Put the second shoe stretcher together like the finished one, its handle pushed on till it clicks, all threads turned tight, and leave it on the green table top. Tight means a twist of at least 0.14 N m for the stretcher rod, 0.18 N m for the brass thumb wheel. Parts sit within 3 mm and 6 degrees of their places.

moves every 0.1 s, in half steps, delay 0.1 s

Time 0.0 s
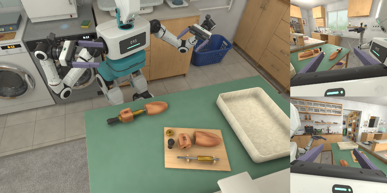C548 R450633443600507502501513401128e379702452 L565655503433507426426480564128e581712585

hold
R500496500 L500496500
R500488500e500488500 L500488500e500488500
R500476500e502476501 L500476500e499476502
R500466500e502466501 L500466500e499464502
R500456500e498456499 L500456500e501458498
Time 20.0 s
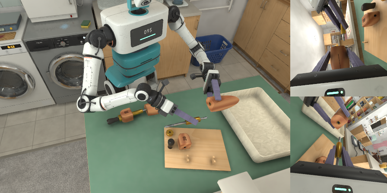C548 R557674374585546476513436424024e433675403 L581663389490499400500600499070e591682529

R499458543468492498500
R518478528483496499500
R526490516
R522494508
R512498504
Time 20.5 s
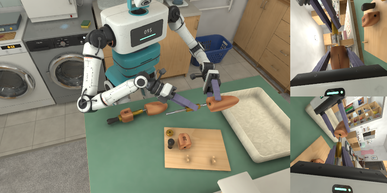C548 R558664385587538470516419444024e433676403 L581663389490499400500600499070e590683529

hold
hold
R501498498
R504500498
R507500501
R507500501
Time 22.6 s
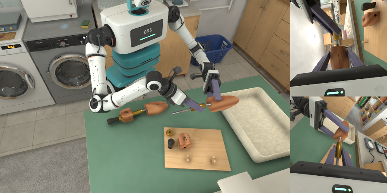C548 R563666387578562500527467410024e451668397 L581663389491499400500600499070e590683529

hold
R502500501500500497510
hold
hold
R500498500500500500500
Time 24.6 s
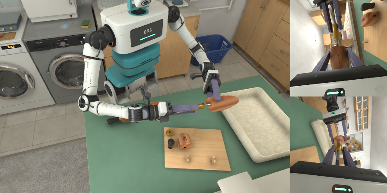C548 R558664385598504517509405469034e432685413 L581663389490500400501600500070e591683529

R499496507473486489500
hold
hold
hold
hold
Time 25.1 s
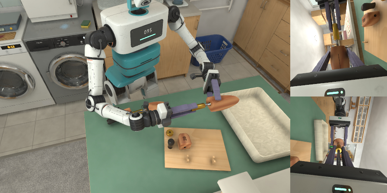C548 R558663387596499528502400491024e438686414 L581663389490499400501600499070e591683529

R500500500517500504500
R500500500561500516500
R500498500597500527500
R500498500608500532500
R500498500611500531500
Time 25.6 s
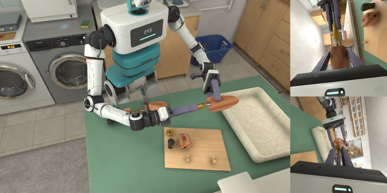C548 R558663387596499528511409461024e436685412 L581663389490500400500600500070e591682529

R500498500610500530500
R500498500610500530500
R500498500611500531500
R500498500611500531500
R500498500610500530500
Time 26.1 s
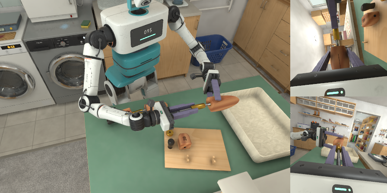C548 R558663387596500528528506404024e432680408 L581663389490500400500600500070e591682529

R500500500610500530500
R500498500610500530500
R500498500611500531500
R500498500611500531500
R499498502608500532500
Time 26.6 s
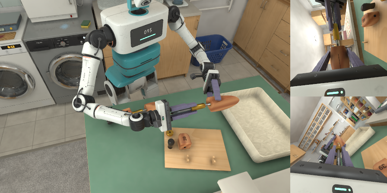C548 R558663387596500528511592463024e427674403 L581663389490500400500600500070e591682529

R499498502608500532500
R502498501611500531500
R502500501611500531500
R500498500610500530500
R500498500608498532500
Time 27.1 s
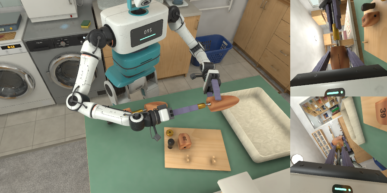C548 R558663387596500528482576562024e424666398 L581663389490500400500600500070e591682529

R500498500608498532500
R500498500611500531500e496478489
R499498502611500531500
R500498500610500530500
R502498501610498530500
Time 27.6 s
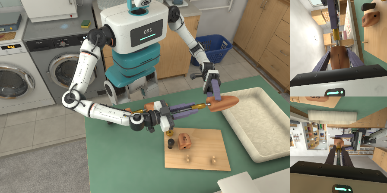C548 R558663387596500528473476593024e423658394 L581663389490499400500600499070e590683529

R500498500608498532500
R499498502608500532500
R499498502610500530500
R500498500593500525500
R501498498548498514500
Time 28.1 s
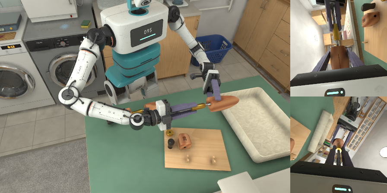C548 R558663387596500528493403522024e422650390 L581663389490500400500600500070e591682529

R500498500513500503500
hold
R500498500500500500500
hold
R500500500
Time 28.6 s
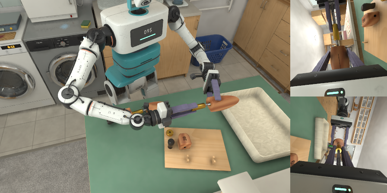C548 R558663387596500528500400500024e423648389 L581663389490499400500600499070e591683529

R499500502498500499511
hold
R502498501500500500500
hold
R499502502483500496500
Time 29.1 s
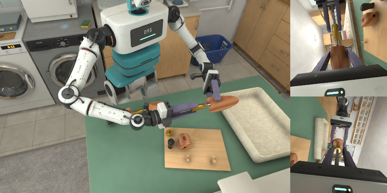C548 R558663387596499528499400500035e423648389 L581663389491500400501600500070e591682529

R499502502439500484500
R500500500403500473500
R500500500392500468500
R498500499390502467500
R499500502390502467500
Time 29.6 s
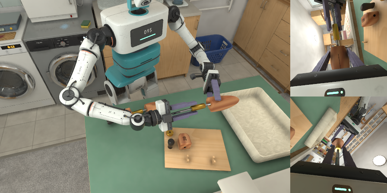C548 R558663387596500528482421559035e423653391 L581663389490500400501600500070e591682529

R500500503390500470500
R500500500390500470500
R500500500392500468500
R500500500392500468500
R500498500389502469500
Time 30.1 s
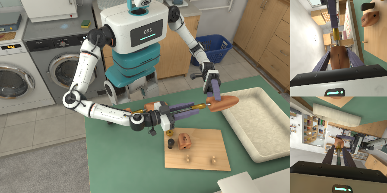C548 R558663387596500528472508596035e423661395 L581663389490500400501600500070e591682529

R499498502389502469500
R499500502392500468500
R500500500392500468500
R500500500390500467500
R500498500389500469500
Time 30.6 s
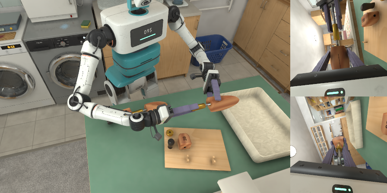C548 R558663387596500528490593536035e425669400 L581663389490500400501600500070e591682529

R500500500390502470500
R499498502392500468500
R500498500390500467500
R502500501390500467500
R502500501390500470500
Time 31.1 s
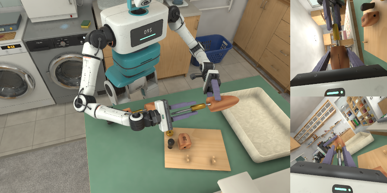C548 R558663387596500528521567429035e429677405 L581663389490500400501600500070e591682529

R500500500390502470500
R499498502390500467500
R499500502390500467500
R500500500389500469500
R500500500390500470500
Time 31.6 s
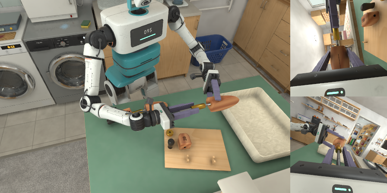C548 R558663387596499528527475407035e434683410 L581663389490500400501600500070e591682529

R500500500390500470500
R500500500389502469500
R500498503406500473500
R500498503452500486500
R500500500487500497466
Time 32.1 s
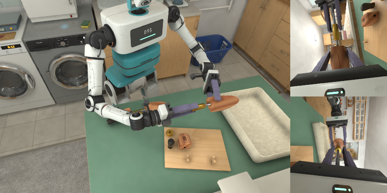C548 R558663387596500528504401485035e438686414 L581663389490500400501600500070e591682529

hold
hold
hold
hold
hold
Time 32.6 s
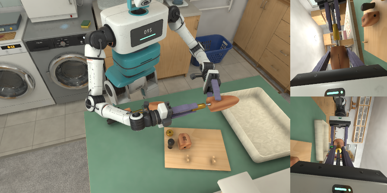C548 R558663387596500528503400491024e438686414 L581663389490500400501600500070e591682529

R500498500517500504500
R500498500561500516500
R500498500597500527500e492496494
R500498500608500529500
R500498500610502530500
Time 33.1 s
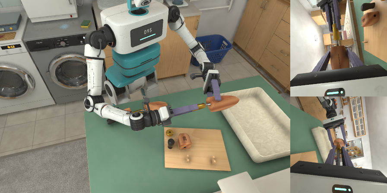C548 R558663387596500529515414452024e437685412 L581663389490500400501600500070e591682529

R500498500611502531500
R500498500611500531500
R500500500610500530500
R500500500610500530500
R500498500611500531500
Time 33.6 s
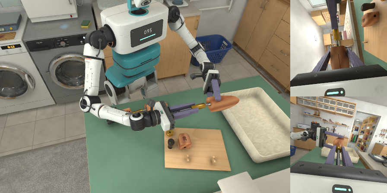C548 R558663387596500528528506404024e433681408 L581663389490500400501600500070e591682529

R500498500610500533500
R500500500610500533500
R500500500610500533500
R499500502610500533500
R499498502610500533500
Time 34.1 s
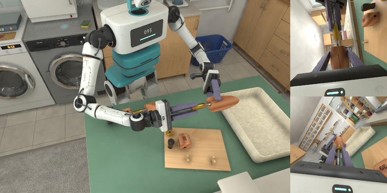C548 R558663387596499528512592463024e428675404 L581663389490500400500600500070e591683529

R499500502610500533500
R500500500608498532500
R500500500608498532500
R499498502610498533500
R499498502610498533500
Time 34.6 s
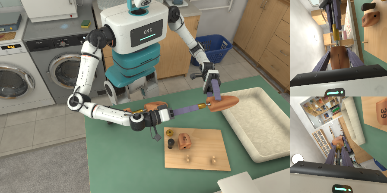C548 R558663387596499528483576562024e425668398 L581663389491499400500600499070e590683528

R499498502608498532500
R500498500610498530500
R500498500611498531500
R499498502611498531500
R499498502610498530500
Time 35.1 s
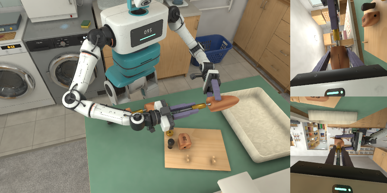C548 R558664387596499527473487595024e423659393 L581663389491499400500600499070e590683528

R499498502610498530500
R500498500610498530500
R500498500610498530500
R500498500592500526500
R500498500548500514500
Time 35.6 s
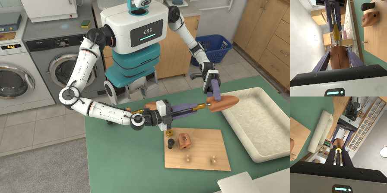C548 R558664387596500528494402521024e423650390 L581663389491500400501600500070e590683528

hold
R500498500501500498500
hold
R499498502501500498511
hold
hold
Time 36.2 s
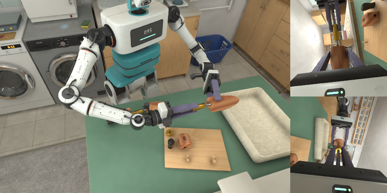C548 R558663387596500528500400500024e423648389 L581663389491500400501600500070e590683528

R500498500498500499500
R500502500481500495500
R500500500440500482500
R499500502403500473500
R499500502390502470500e497536516
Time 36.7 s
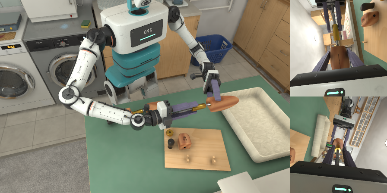C548 R559663387596499528493402521035e423650390 L581663389490500400501600500070e591683529

R500500500390500467500
R500502500392500468500
R500500500390502470500
R500498503389502469500
R500500503390500467500
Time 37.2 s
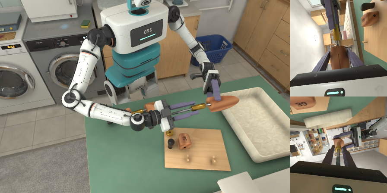C548 R558663387596500528473475593035e423659394 L581663389490500400501600500070e591682529

R500500500392500468500
R500500500390500470500
R500500500390500470500
R499500502392500468500
R500500500390502467500
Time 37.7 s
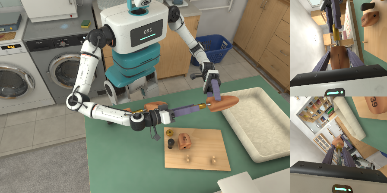C548 R559663387596500529481576563035e425667398 L581663389490500400501600500070e591682529

R500498500390502467500
R499498502390500470500
R500498500390500470500
R502500501390500467500
R500500500390500467500
